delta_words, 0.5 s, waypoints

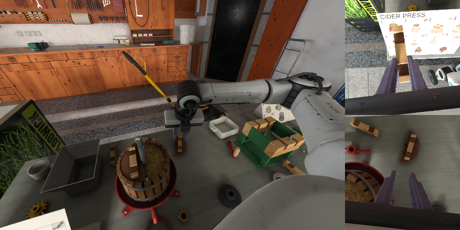R 33 407 397, -4 94 33, 99 0 10, 31. L -515 247 -157, -14 93 33, 92 0 40, 23. Base. Head -34 37. Camera 648, 0 60 80, 100 0 0

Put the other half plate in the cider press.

R right 12 down 143 away 106 cw 8 L right 0 close 23 B500500500
